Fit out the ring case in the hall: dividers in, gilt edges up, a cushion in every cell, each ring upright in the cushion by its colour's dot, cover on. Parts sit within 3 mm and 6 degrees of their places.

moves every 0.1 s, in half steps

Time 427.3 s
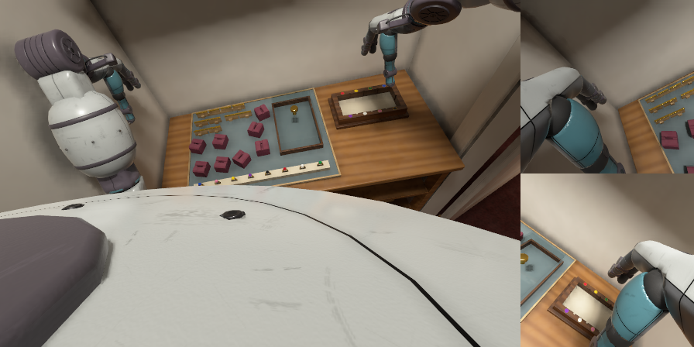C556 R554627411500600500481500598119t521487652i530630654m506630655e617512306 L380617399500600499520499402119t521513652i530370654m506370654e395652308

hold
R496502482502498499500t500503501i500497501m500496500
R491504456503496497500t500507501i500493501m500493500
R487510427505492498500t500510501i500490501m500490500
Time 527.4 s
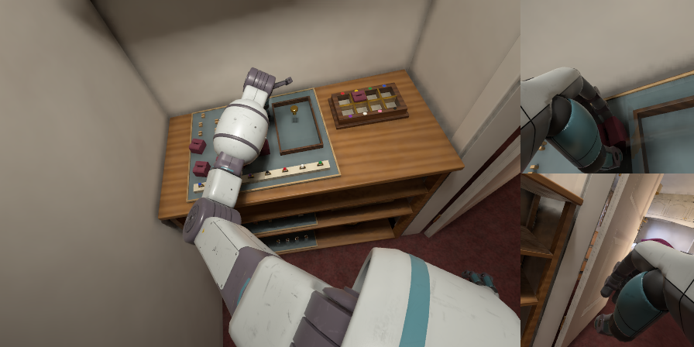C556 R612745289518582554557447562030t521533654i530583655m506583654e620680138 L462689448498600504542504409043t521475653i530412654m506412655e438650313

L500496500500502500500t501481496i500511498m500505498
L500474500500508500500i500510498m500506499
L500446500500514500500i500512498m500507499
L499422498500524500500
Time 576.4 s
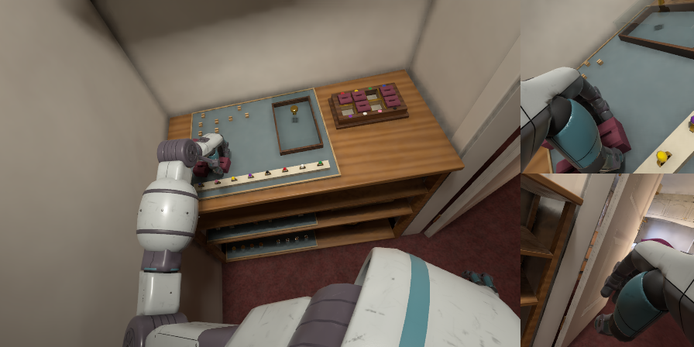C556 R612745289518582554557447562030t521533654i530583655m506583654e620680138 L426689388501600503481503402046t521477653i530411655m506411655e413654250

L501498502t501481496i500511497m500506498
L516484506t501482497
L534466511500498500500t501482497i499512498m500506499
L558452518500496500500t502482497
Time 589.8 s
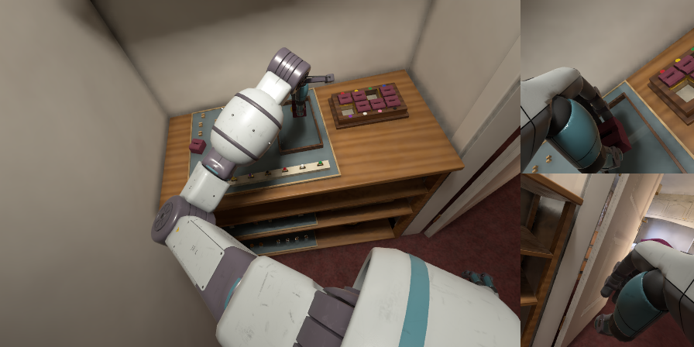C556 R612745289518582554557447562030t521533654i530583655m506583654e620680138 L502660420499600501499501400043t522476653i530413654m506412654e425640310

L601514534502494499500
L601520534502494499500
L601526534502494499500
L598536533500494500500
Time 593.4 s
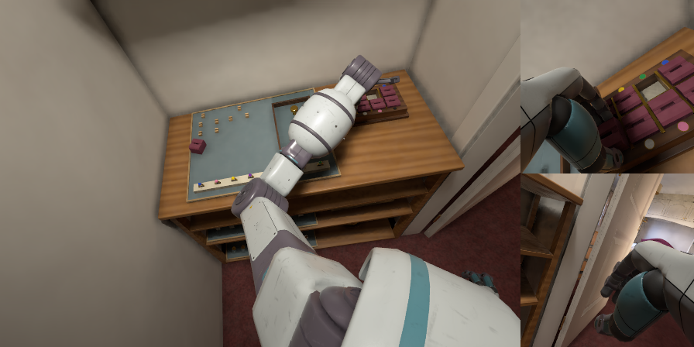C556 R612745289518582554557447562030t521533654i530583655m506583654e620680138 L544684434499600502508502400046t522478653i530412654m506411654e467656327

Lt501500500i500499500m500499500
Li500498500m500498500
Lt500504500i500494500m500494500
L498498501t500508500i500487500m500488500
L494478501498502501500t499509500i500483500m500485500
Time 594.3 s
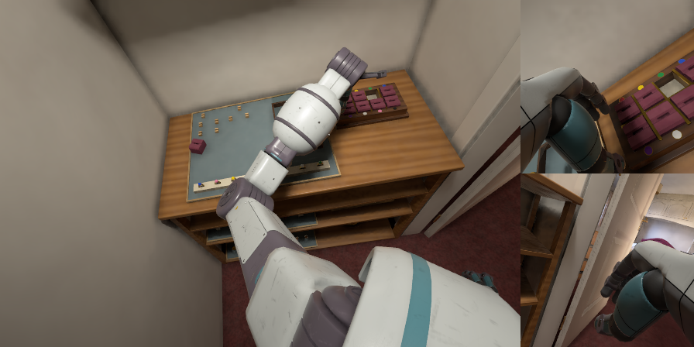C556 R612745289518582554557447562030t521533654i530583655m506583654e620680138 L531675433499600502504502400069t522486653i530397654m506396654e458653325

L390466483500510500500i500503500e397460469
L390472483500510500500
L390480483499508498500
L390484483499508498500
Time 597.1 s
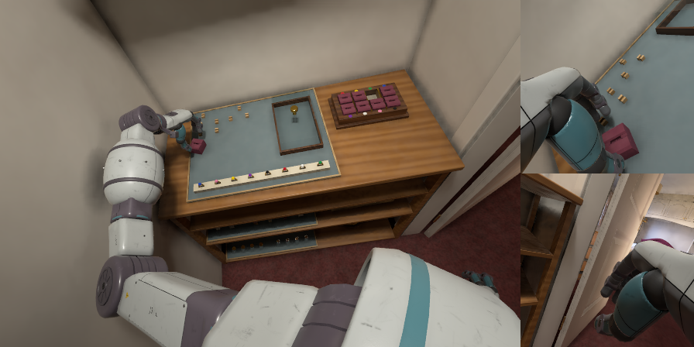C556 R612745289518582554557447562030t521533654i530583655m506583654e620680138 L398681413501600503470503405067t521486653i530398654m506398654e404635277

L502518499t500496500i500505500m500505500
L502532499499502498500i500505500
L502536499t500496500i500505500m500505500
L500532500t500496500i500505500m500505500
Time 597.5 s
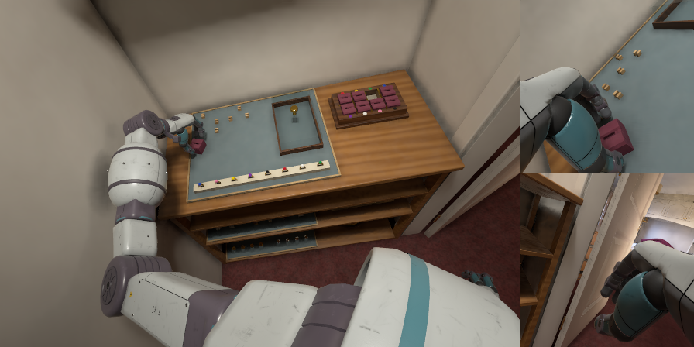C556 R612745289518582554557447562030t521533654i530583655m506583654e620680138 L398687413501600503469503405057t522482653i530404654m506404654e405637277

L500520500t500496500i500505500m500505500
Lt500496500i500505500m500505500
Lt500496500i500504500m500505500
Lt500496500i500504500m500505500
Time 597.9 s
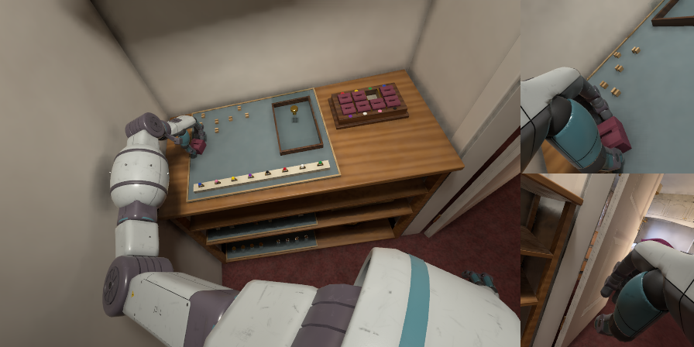C556 R612745289518582554557447562030t521533654i530583655m506583654e620680138 L398689413501600503469503405047t522477653i530410654m506410654e406638277

Lt499500500i500504500m500505500
Lt500497500i500501500m500501500
Lt500490498i500504499m500501499
L503496501t501482497i500508498m500503499
L517480503t501482497i500510498m500505499
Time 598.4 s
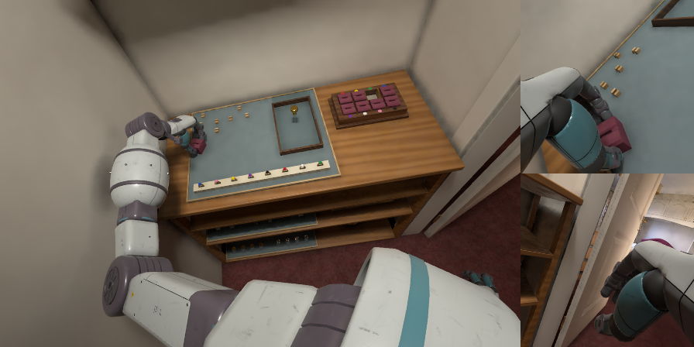C556 R612745289518582554557447562030t521533654i530583655m506583654e620680138 L399688413501600503469503405044t522475653i530411654m506411654e406638277

L534458507500498500500t501482497i500512498m500507498
L558442512500494500500m500508498
L577434516500494500500
L587434518500494500500
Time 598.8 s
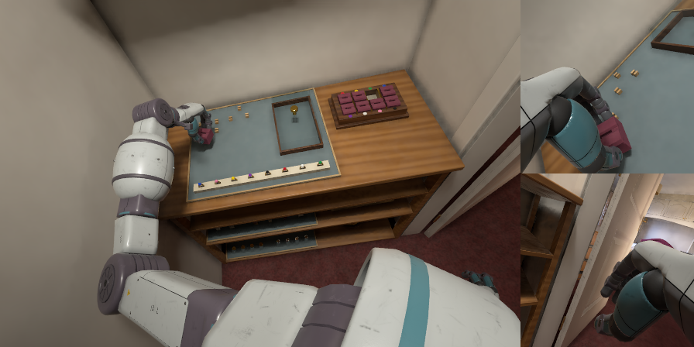C556 R612745289518582554557447562030t521533654i530583655m506583654e620680138 L412676416501600503473504404043t522475653i530412655m505412654e404636278

L588434520500494500500
L591442518498492501500
L597450520497492499500
L599458521499494498500
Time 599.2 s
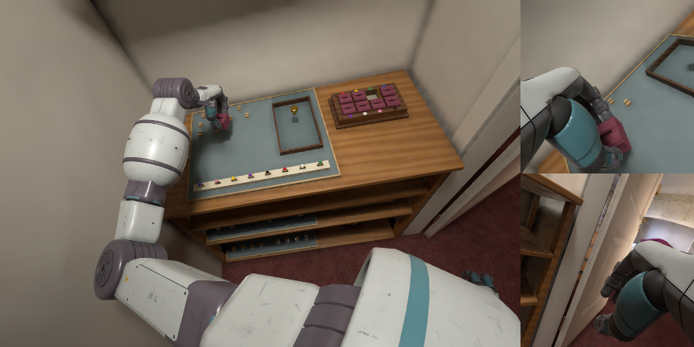C556 R612745289518582554557447562030t521533654i530583655m506583654e620680138 L432664420501600502478503402043t522475653i530412655m505412654e404632283

L602466522502494499500
L606476523500494500500
L608484522499494498500e507470550
L609490524499494498500e510468552
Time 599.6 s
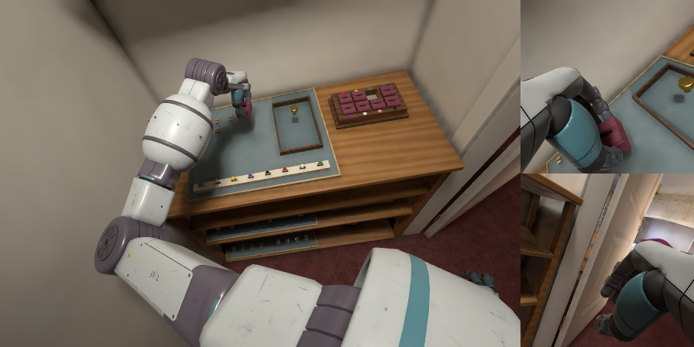C556 R612745289518582554557447562030t521533654i530583655m506583654e620680138 L454659425500600502483502401043t522475653i530412655m505412654e405626293

L607496525500494500500
L605498524502494499500
L604500522502494499500
L598498520501496497500e526478558
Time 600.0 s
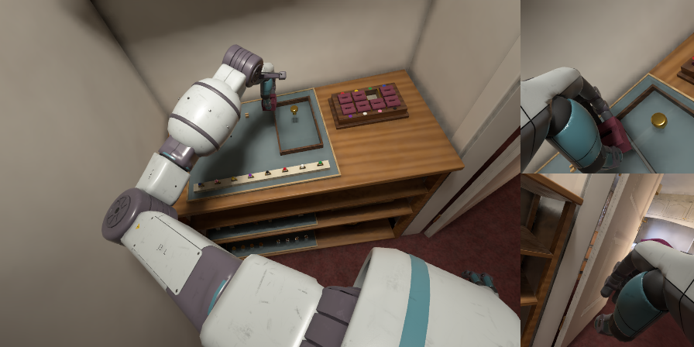C556 R612745289518582554557447562030t521533654i530583655m506583654e620680138 L477659430500600503488502401043t522475653i530412655m505412654e410621306

L592498520499496498500
L588500520500494500500e555536550
L597502520502494499500e576564547
L605502524502494499500
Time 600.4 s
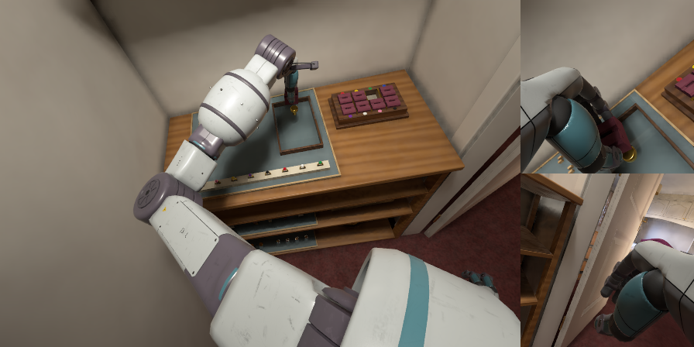C556 R612745289518582554557446562030t521533654i530583655m506583654e620680138 L496659434500600502492502400043t522475653i530412655m505412654e421626317

L607500525
L609502524500496500500
L609502524500494500500
L609506524500494500500
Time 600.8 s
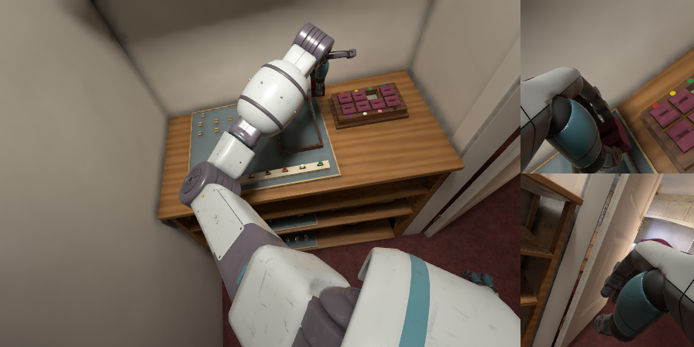C556 R612745289518582554557447562030t521533654i530583655m506583654e620680138 L519660439500600502496502400043t522475653i530412655m505412654e441635328

L608512522502494499500
L608518522502492499500
L606522523501492502500
L605528524501492502500
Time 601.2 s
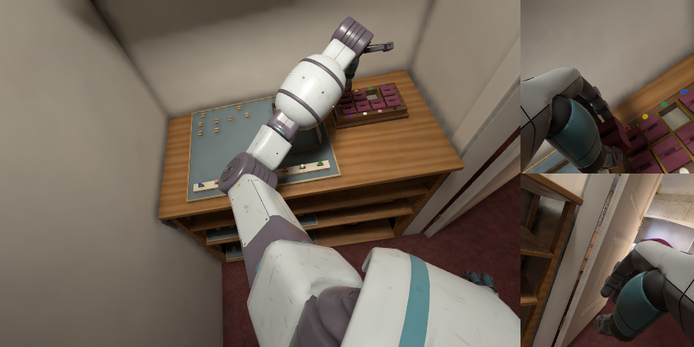C556 R612745289518582554557447562030t521533654i530583655m506583654e620680138 L542664444500600502502502400043t522475653i530412655m505412654e462641337

L602536522503494501500
L599544521502494499500
L595546521502494499500
L582542518502494499500e576506514
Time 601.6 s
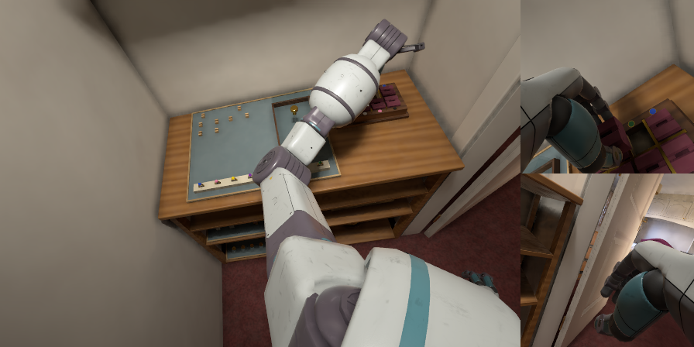C556 R612745289518582554557447562030t521533654i530583655m506583654e620680138 L563672449500600502506502400043t522475653i530412655m505412654e483645341

L555540511
L525532506
L505518502
hold
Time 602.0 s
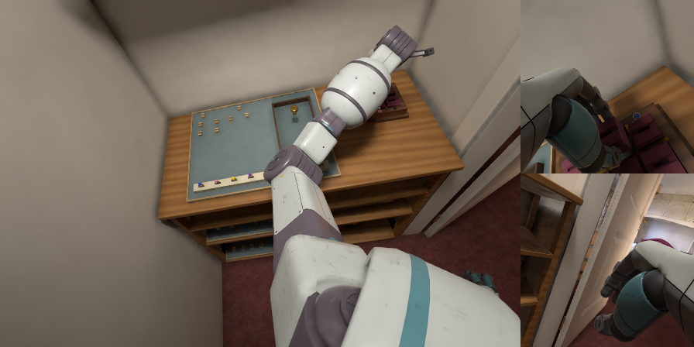C556 R612745289518582554557447562030t521533654i530583655m506583654e620680138 L569677450500600502507502400043t522475653i530412655m505412654e490645342

hold
hold
L500502500
L499506498
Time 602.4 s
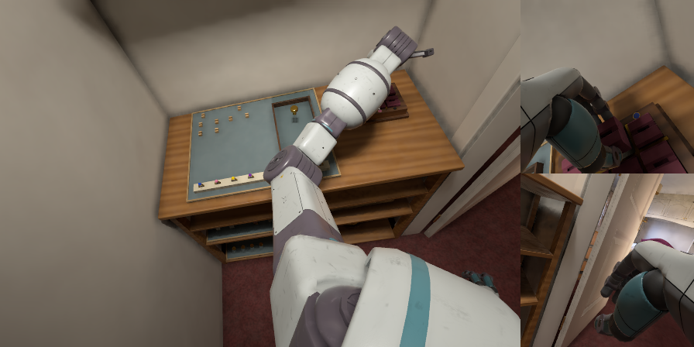C556 R612745289518582554557447562030t521533654i530583655m506583654e620680138 L569678450500600503507503400043t522475653i530412655m505412654e490646342

L499508498
L499510498
L500510500
L500512500
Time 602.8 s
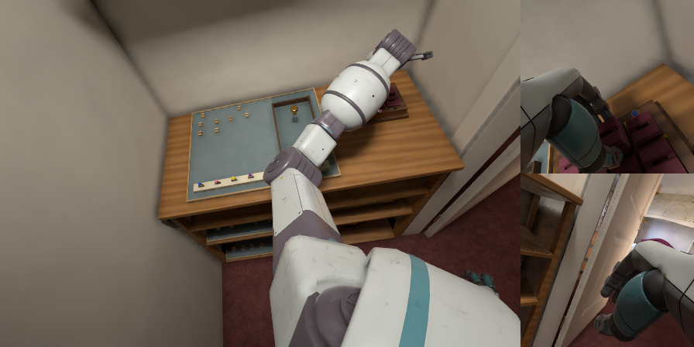C556 R612745289518582554557447562030t521533654i530583655m506583654e620680138 L569680450500600503507503400043t522475653i530412655m505412654e490646341

L500510500
L500510500
L500510500
L500512500
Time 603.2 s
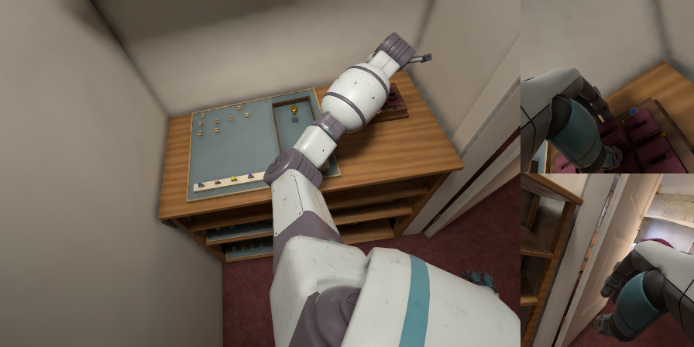C556 R612745289518582554557447562030t521533654i530583655m506583654e620680138 L569682450500600502507502400043t522475653i530412655m505412654e490647341

L500512500
L500510500
L500508500
hold
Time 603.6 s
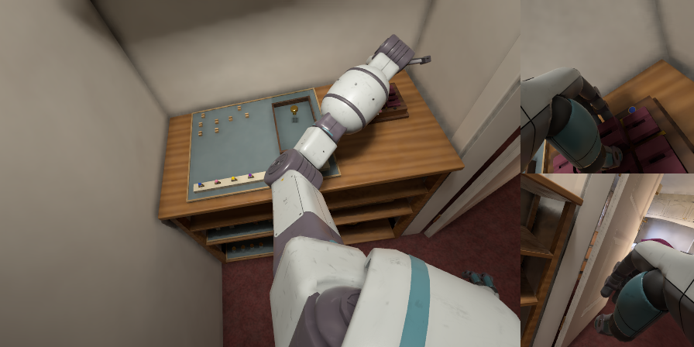C556 R612745289518582554557447562030t521533654i530583655m506583654e620680138 L569683450500600502507502400043t522475653i530412655m505412654e490648340

hold
L500504500t501489499i500507499m501504499
L500504500501498502500t500498500i500501500m500501500
L500502500t500501500i500499500m500499500
hold
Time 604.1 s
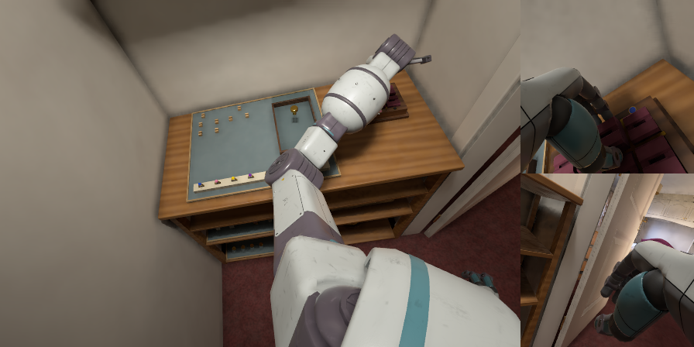C556 R612745289518582554557447562030t521533654i530583655m506583654e620680138 L569683450500600502508502400046t521477653i530410655m506410655e491648340

Lt500501500m500499500
Lt500501500i500499500
Lt500504500i500496500m500496500
L500500500502502499500t500507500i500492500m500493500
L500480500t500507500i500494500m500495500
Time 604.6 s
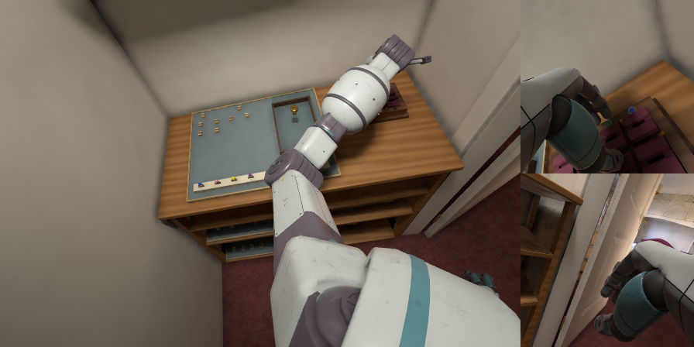C556 R612745289518582554557447562030t521533654i530583655m506583654e620680138 L569683450500600503507503400056t521481653i530404655m505404655e491648340

L497458499500500500500t500506500i500497500
L498446501t500501500
L500454500t500498500
L502472499t500497500
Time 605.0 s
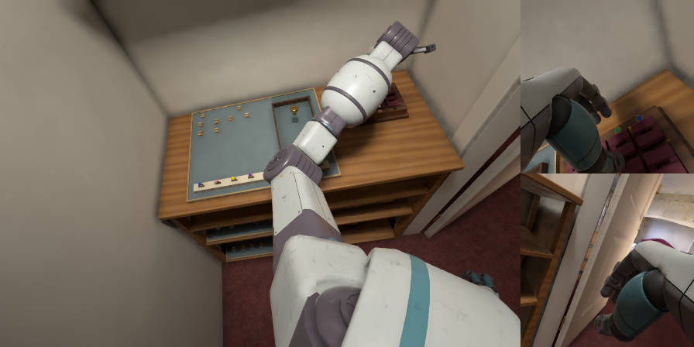C556 R612745289518582554557447562030t521533654i530583655m506583654e620680138 L569673450500600503508503400059t521483653i530403655m505403655e490645342

hold
hold
Lt500499500
hold
Lt500503501i499495501m500505497
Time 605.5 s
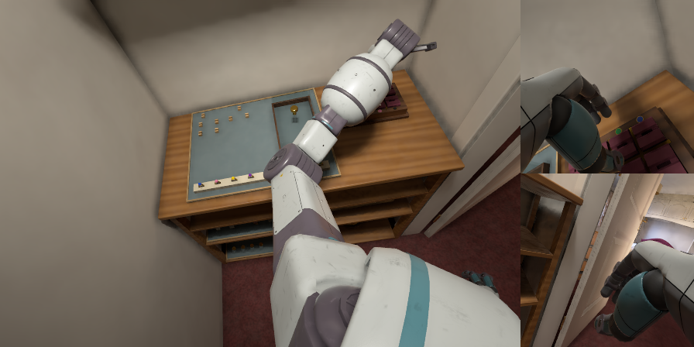C556 R612745289518582554557447562030t521533654i530583655m506583654e620680138 L569673450500600503508503400058t522481653i530403655m505404655e490645342

Lt500513502i497485502m501525484
Lt500524500i494475499m502534466
Lt500526498i493476497m502533450
Lt500519497i495484496m503516458
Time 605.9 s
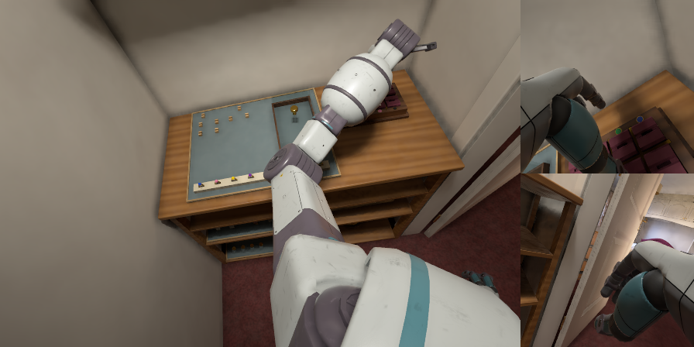C556 R612745289518582554557447562030t521533654i530583655m506583654e620680138 L569673450500600503508503400079t521508653i523374654m509443609e490645342

Lt500510498m501506476
Lm500501491
Lm500501497
hold
hold
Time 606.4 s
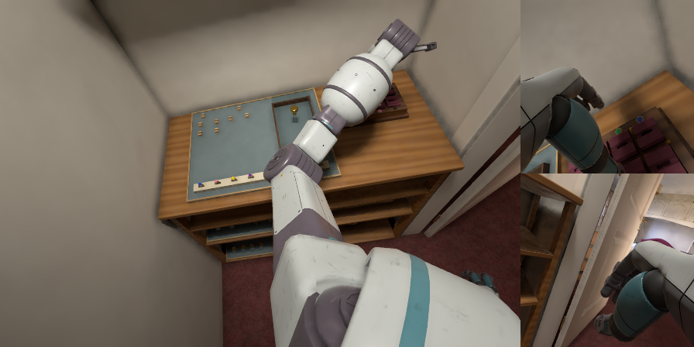C556 R612745289518582554557447562030t521533654i530583655m506583654e620680138 L569673450500600503508503400082t521514652i522376655m508446593e490645342

hold
L475496489t500495501i499500500
L449490474t500491501i500504500e442504487
L424486462502500499500t500489501i500507500e414504479
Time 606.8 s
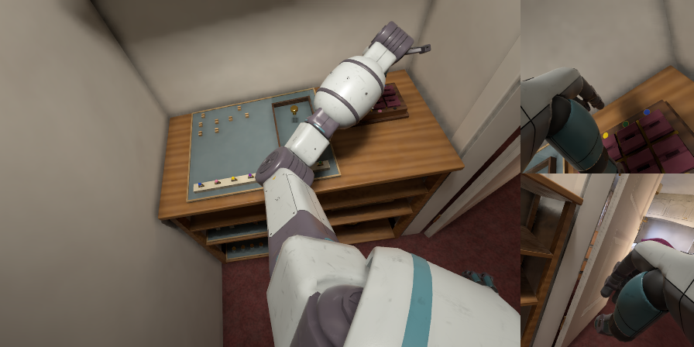C556 R612745289518582554557447562030t521533654i530583655m506583654e620680138 L562671446500600503508503400073t522507653i522380655m508446593e485645341

L411484452t500490500i500509499
L403486449500500500500t500490500i500509499
L403486449t500490500i500510500
L403488449500498500500t500489500i500510500
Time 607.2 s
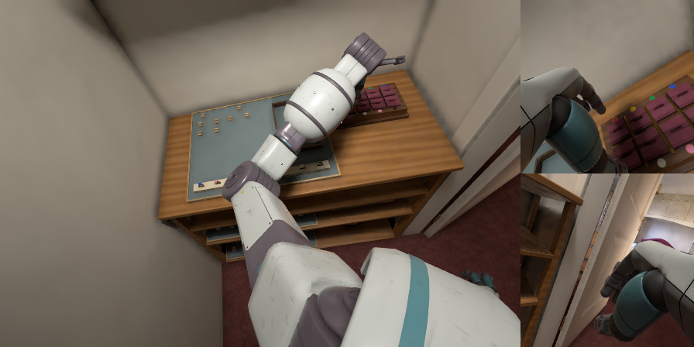C556 R612745289518582554557447562030t521533654i530583655m506583654e620680138 L542668436500600505508505400054t522494653i522392654m508446593e463646334

L403490449t500489500i500511500e395484457
L401492450t500489500i500511500e395474455
L401492450499500503500t500489500i500511500
L400496448501500502500t500490500i501510500
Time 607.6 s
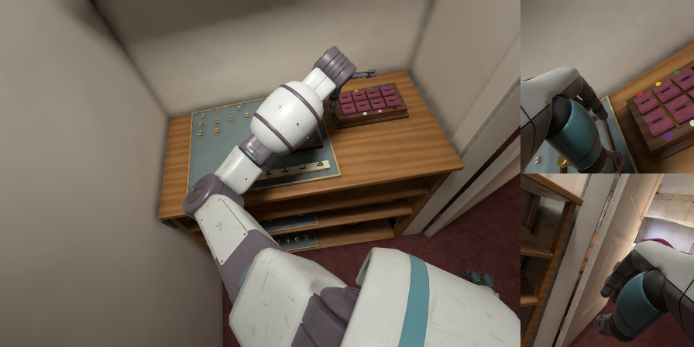C556 R612745289518582554557447562030t521533654i530583655m506583654e621680138 L521666425500600506508506401034t522480653i522406654m508446593e441642324

L403500449t500491500i501510500
L408500451t500491500i501511500
L414500455t500491500i501509500
L420500457500498500500t500491500i500504500e433476438
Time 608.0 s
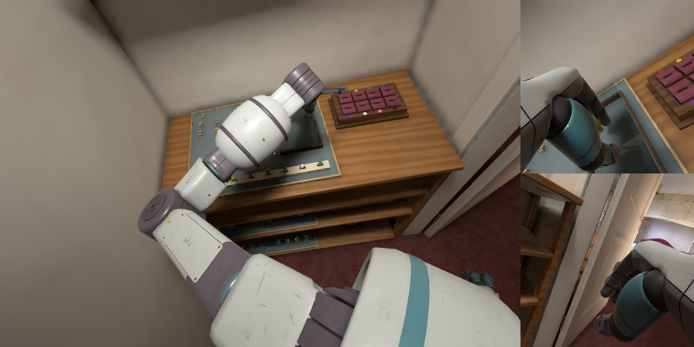C556 R612745289517582554557447562030t521533654i530583655m506583654e620680138 L502666415500600507508507401017t522469653i523418655m508446593e421633311

L422498458t500497500i500502500e460520426
L420500457t500497500e485562412
L410502455t500498499i500503499m500500499e486558404
L404504451501500502500t500501500i500499500e472532403
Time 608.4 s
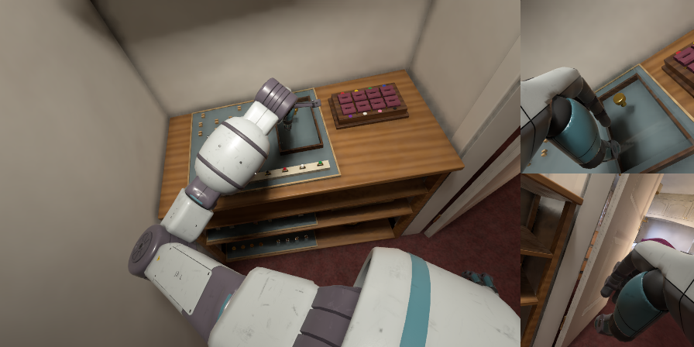C556 R612745289517582554557447562030t521533654i530583655m506583654e620680138 L484666406500600507509507401012t522465653i523420654m508446593e415641293

L401500450t499500500i500499500
L400502448501498502500t500493499i501505499m500500498
L403500449t501486497i502513497m500501496
L403504449t501484496i502515496
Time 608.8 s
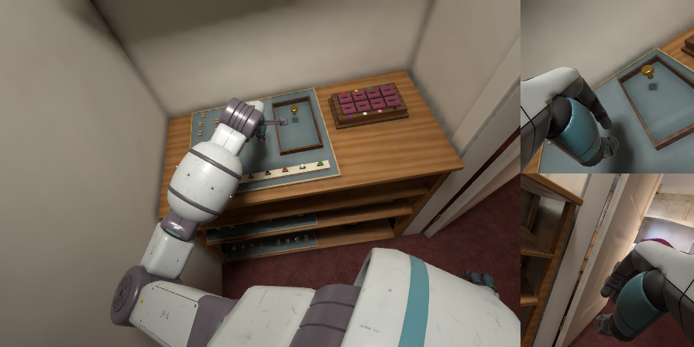C556 R612745289517582554557447562030t521533654i530583655m506583654e621680138 L464666395500600509509509401000t522456651i525428652m509446590e408644272

L404508451501500502500t500505501i499495502m500499503
L404510451i498489503m500500503
L404514451501498502500t499511503e492502409
L406518450m500500501e495500410
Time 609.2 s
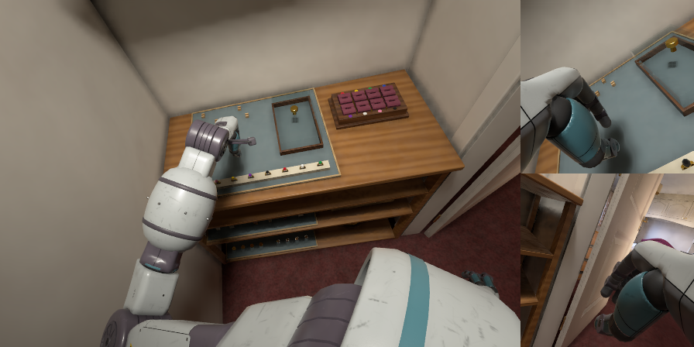C556 R612745289518582554557447562030t521533654i530583655m506583654e620680138 L443668385499600510510510401010t522464653i523420655m509446592e406646252

L406524450500498500500e499500413
L406528450502498499500e502500416
L406532452
L409534453503500501500
